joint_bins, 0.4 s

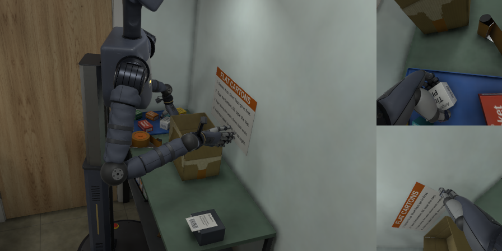R joints -11 33 -19 125 67 -30 63, 410 -48 383, 3 100 -4, 95 -4 -32, 30, tips 56 104 74, 27 143 97, 4 154 102, -18 145 98, -40 125 83. L joints -28 34 24 73 60 -59 -70, 198 550 37, -33 19 -93, -80 46 38, 63, tips 15 -4 124, 21 -82 125, 4 -83 125, -12 -81 121, -28 -83 109. Torso joints 929. Base. Camera 224 -1395 1153, 5 87 -50, 100 -1 8

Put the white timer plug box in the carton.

128 128 128 128 128 128 128 79 128 128 128 128 128 128 128 128 128 128 128 128 128 128 128 128 128 128 129 128 127 129 120 129 116 128 128 132 128 128 129 127 128 128 128 128 129 128 128 128 128 128
